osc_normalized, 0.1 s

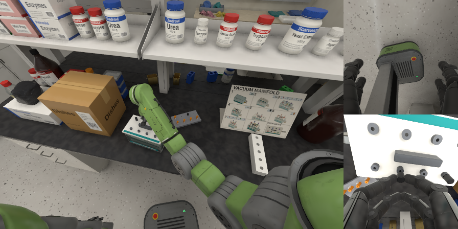R 570 40 1081, 25 -6 -97, 29 96 1, 9, tips 19 -12 146, 18 13 146, -18 6 146, -18 -5 145. L 98 436 694, -7 -28 -96, 97 -26 0, 126, tips 18 74 147, 18 -74 147, -18 -74 147, -18 74 147. Base. Head -8 51. Camera 107 -8 1685, 62 -9 -78, -14 -99 0

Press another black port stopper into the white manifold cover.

[-0.001, -0.004, -0.009, 0.000, 0.000, 0.000, 1.00, 0.000, 0.000, 0.000, 0.000, 0.000, 0.000, 0.000, 0.000, 0.000, 0.000, 0.000, 0.000, 0.000, 0.000, 0.000, 0.000, 0.000, 0.000, -1.00, 0.000, 0.000, 0.000, 0.000, 0.000, 0.000, 0.000, 0.000, 0.000, 0.000, 0.000, 0.000, 0.000, 0.000, 0.000, 0.000, 0.000]
